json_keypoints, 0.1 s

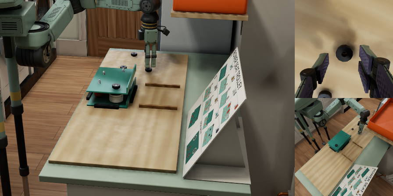R 672 183 61, 0 0 -100, 22 -98 0, 46. Base. Camera 617 -1783 796, 2 91 -42, 100 -2 2
{"arm": {"points": [671.7, 183.5, 180.9, 664.4, 215.5, 60.9, 679.0, 151.4, 60.9]}, "base": [0.0, 0.0, 0.000]}

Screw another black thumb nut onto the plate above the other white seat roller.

{"arm": {"points": [671.3, 182.2, 166.9, 664.0, 214.1, 46.9, 678.5, 150.0, 46.9]}, "base": [-0.1, 0.0, 0.000]}
